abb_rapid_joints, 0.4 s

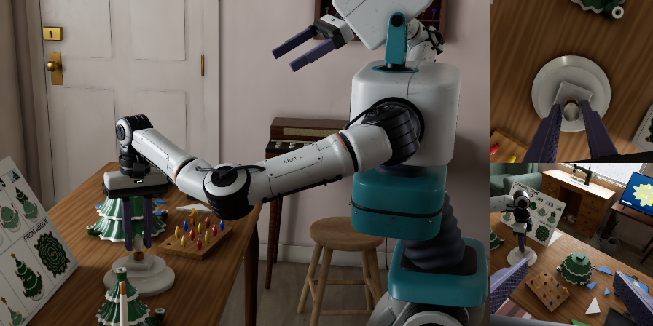R joints 19 104 38 142 -68 59 32, 357 -178 462, 74 45 -50, 56 -83 9, 128. L joints 67 27 -54 68 -119 103 161, 579 230 94, 1 0 -100, 76 65 0, 31. Torso joints 316. Base. Camera -59 1443 689, 29 -91 -29, -95 -31 1
T_ROB_R: MoveAbsJ [19.0,103.6,38.0,142.0,-68.3,59.1,32.0], vmax, fine, tool0;
T_ROB_R: g_MoveTo 128.0;
T_ROB_L: MoveAbsJ [67.2,26.7,-54.1,67.6,-119.2,103.4,161.3], vmax, fine, tool0;
T_ROB_L: g_MoveTo 30.5;
Set_torso [315.7];
Set_base [0.0,0.0,0.0];

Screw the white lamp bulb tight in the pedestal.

T_ROB_L: MoveAbsJ [67.1,26.7,-54.1,67.7,-119.3,103.4,161.3], vmax, fine, tool0;
T_ROB_L: g_MoveTo 16.5;
